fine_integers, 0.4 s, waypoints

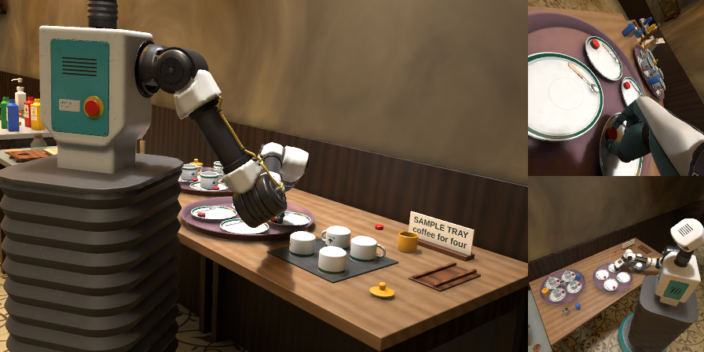R 428 -316 827, 21 -15 -97, 57 82 0, 11, tips 15 28 125, 15 63 126, 7 45 67, -10 42 59, -22 40 54. Base. Camera -1174 -702 1320, 94 25 -22, 27 -96 5
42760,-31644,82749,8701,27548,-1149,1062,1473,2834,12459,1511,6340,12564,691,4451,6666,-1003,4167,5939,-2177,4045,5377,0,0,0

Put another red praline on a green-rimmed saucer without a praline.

42762,-31665,82718,8704,27552,-1143,1621,1467,2354,12464,1503,6774,12575,686,4458,6665,-1045,4116,6010,-2118,4057,5437,0,-6,-1
